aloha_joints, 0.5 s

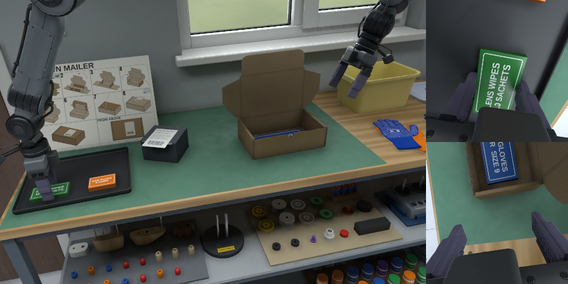R joints 61 61 -106 114 -38 -10 36, 307 -191 977, -3 43 -90, 100 8 0, 94. L joints 33 64 -118 42 -8 26 14, 190 719 820, 0 0 -100, -99 -10 0, 56. Torso joints 646. Base. Camera -637 348 1376, 87 -10 -49, -15 -99 -6
[0.576, 1.119, -2.054, 0.729, -0.147, 0.455, 0.242, 0.59, 1.059, 1.056, -1.859, 1.996, -0.667, -0.167, 0.629, 1.00, 0.646, 0.000, 0.000, 0.000]

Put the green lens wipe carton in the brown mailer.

[0.726, 1.274, -2.080, 0.961, -0.253, 0.361, 0.155, 0.47, 1.059, 1.056, -1.859, 1.996, -0.666, -0.167, 0.629, 1.00, 0.647, 0.000, 0.000, 0.000]
